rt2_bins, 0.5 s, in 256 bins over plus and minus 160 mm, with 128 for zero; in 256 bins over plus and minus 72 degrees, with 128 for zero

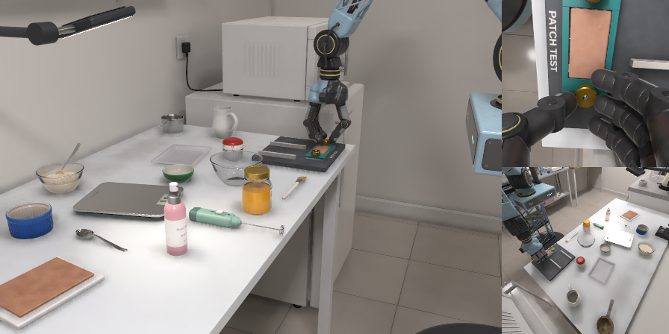R 544 -328 56, 0 0 -100, 100 -5 0, 18, tips 0 -21 176, 30 14 176, 0 20 177, -30 15 177. Camera 264 1147 492, 32 -89 -34, -94 -34 0

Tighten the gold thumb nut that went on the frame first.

0 128 128 130 128 128 127 224 128 122 129 128 129 128 128 135 130 128 130 128
